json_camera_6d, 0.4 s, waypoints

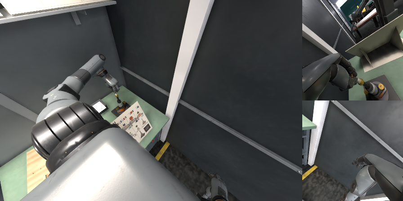R 305 459 543, -1 62 79, 64 -60 47, 96, tips 17 -13 122, 29 106 123, 6 107 125, -18 107 121. L -285 -73 786, 4 63 78, -89 -33 31, 0, tips 18 -37 123, 24 -53 125, 6 -54 124, -14 -43 57. Base. Head 40 52. Camera 1654, 0 -62 -78
{"right": {"position": [0.305, 0.459, 0.543], "rotation": [-0.765, -0.511, 0.393, 0.644, -0.601, 0.473], "gripper": 0.096, "thumb": [0.017, -0.013, 0.122], "index": [0.029, 0.106, 0.123], "middle": [0.006, 0.107, 0.125], "ring": [-0.018, 0.107, 0.121]}, "left": {"position": [-0.285, -0.073, 0.786], "rotation": [-0.453, 0.705, -0.546, -0.890, -0.330, 0.314], "gripper": 0.000, "thumb": [0.018, -0.037, 0.123], "index": [0.024, -0.053, 0.125], "middle": [0.006, -0.054, 0.124], "ring": [-0.014, -0.043, 0.057]}, "base": [0.000, 0.000, 0.000], "head": [0.698, 0.900]}

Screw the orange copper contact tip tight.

{"right": {"position": [0.305, 0.459, 0.543], "rotation": [-0.765, -0.511, 0.392, 0.644, -0.608, 0.465], "gripper": 0.096, "thumb": [0.017, -0.013, 0.122], "index": [0.029, 0.106, 0.124], "middle": [0.006, 0.107, 0.125], "ring": [-0.018, 0.107, 0.121]}, "left": {"position": [-0.286, -0.075, 0.785], "rotation": [-0.793, 0.475, -0.381, -0.609, -0.597, 0.522], "gripper": 0.000, "thumb": [0.017, -0.044, 0.120], "index": [0.024, -0.051, 0.123], "middle": [0.006, -0.052, 0.122], "ring": [-0.013, -0.043, 0.057]}, "base": [0.000, 0.000, 0.000], "head": [0.697, 0.900]}
